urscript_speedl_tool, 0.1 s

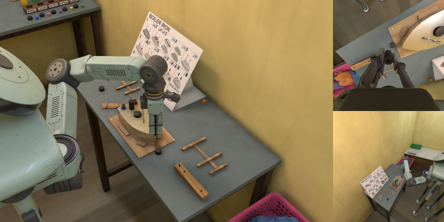R -37 862 880, 0 100 0, -12 0 99, 20. Base. Camera 1023, 0 67 75, 100 0 0

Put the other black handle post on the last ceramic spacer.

speedl(in_tool([0.086, 0.261, -0.097, -0.04, -0.07, 0.17]), a=5)
rq_move(219)
set_base([0.000, 0.000, 0.00])
